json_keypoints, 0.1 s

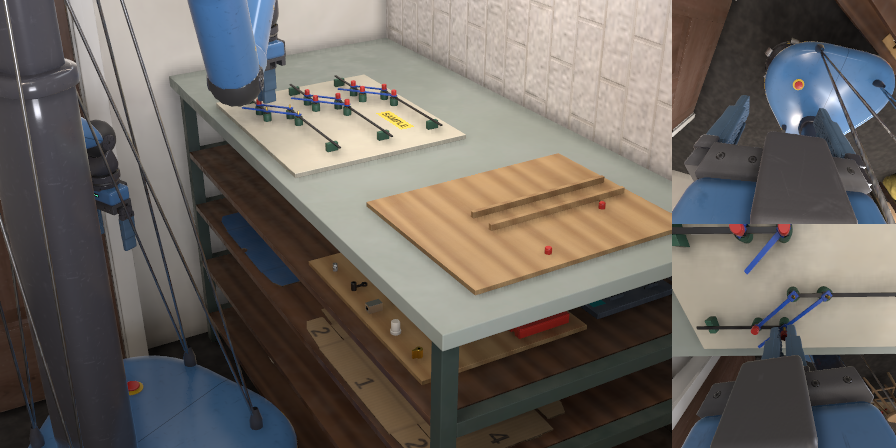R 472 45 845, 0 0 -100, -28 -96 0, 10. L 151 216 596, 0 0 -100, 0 -100 0, 94. Base. Camera -894 -1244 1508, 69 56 -46, 62 -79 -4
{"right": {"points": [471.8, 45.3, 965.4, 476.3, 59.7, 845.4, 467.9, 30.5, 845.4]}, "left": {"points": [150.6, 215.9, 716.5, 150.5, 158.9, 596.5, 150.5, 272.9, 596.5]}, "base": [0.0, 0.0, 0.000]}

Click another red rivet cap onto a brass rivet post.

{"right": {"points": [471.0, 45.9, 963.1, 474.2, 55.5, 843.1, 468.5, 35.9, 843.2]}, "left": {"points": [150.5, 215.9, 716.5, 150.5, 158.9, 596.4, 150.5, 272.9, 596.5]}, "base": [0.1, 0.1, 0.000]}
